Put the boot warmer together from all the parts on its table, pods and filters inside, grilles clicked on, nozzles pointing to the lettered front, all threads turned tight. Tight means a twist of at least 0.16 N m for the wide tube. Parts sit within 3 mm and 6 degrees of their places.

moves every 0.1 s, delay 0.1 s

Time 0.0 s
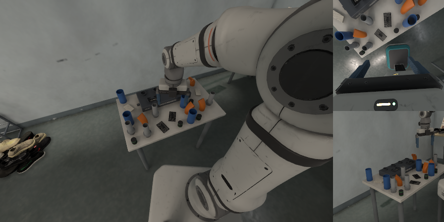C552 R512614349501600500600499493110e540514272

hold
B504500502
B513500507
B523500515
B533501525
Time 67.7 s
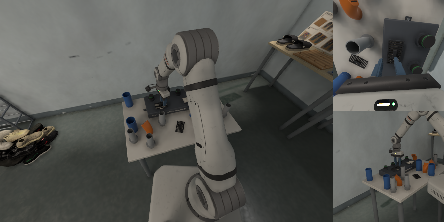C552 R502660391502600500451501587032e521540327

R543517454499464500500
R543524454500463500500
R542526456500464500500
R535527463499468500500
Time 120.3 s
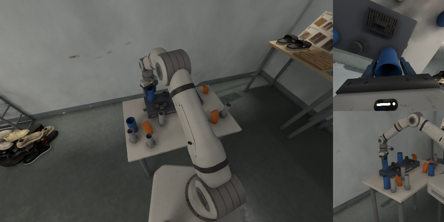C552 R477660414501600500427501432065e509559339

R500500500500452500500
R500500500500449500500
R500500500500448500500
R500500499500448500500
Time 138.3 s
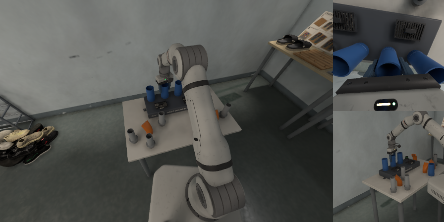C552 R503658421501600500412501453063e522557342

R500500500500499500500
R500500500500488500500
R500501500500474500500
R500501500500460500500
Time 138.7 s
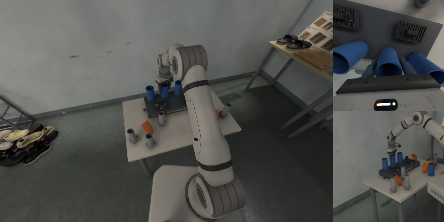C552 R502658421500600500418501442066e522557342

R500500499500450500500
R500500499500446500500
R500500500500446500500
R501500500500445500500
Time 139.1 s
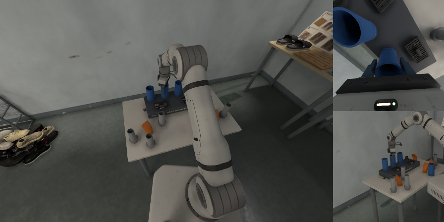C552 R502659421500600500477500403066e522557342

R501499500500445500500
R500499499500445500500
R500500499500445500500
R500500500500445500500
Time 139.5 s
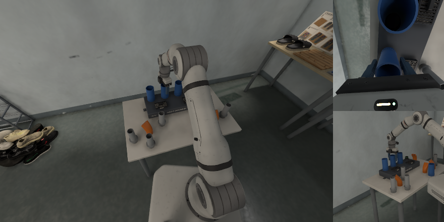C552 R503659421500600500555500417066e523557342

R500500500500445500500
R500500500500445500500
R500500500500446500500
R501499500500446500500
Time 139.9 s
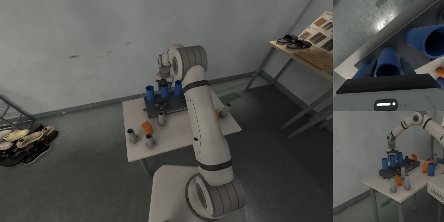C552 R503659421500600499599500483066e522557342

R500499500500445500500
R500499500500445500500
R500500500500445500500
R500500500500445500500
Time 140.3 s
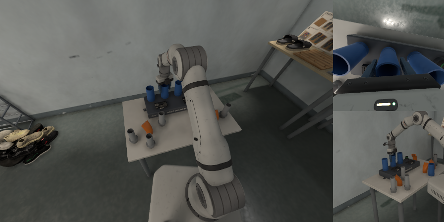C552 R503659421501600499581500559066e522558342

R500500500500445500500
R500500500500445500500
R500500500501445500500
R500500500501446500500
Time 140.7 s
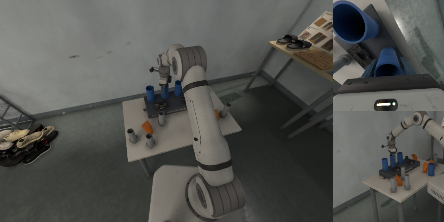C552 R503659421501600499512501599066e522558342

R500499500500446500500
R500499500500451500500
R500500500500460500486
R500500500500476500500
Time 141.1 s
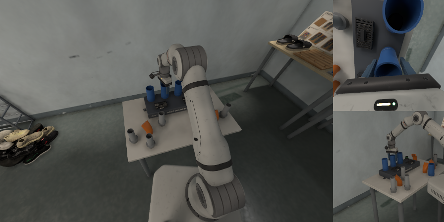C552 R503659421501600500441501581066e522557342

R500500500500490500500
hold
hold
hold
R500499500500502500500
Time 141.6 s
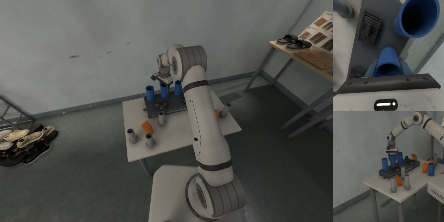C552 R503659421501600500430501571055e522557342

R500499500500512500500
R500500500500526500500
R500500500500540500500
R500500500500550500500
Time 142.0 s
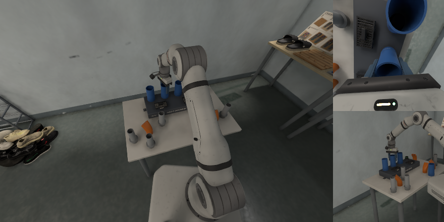C552 R503659421501600500451501587055e522557342

R500500500500554500500
R500500500500555500500
R500500500500555500500
R500500500500555500500
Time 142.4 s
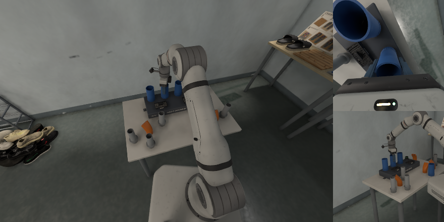C552 R503659421501600499527501596055e522557342

R500500501500555500500
R500500501500555500500
R500500501500555500500
R500500501500555500500
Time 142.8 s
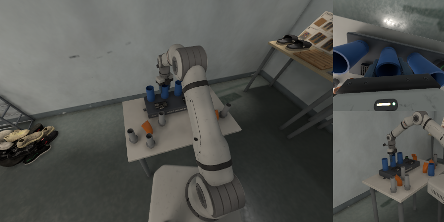C552 R503659421501600499589500546055e522558343

R500500501500555500500
R500500501500555500500
R501500501500555500500
R501500501500554500500
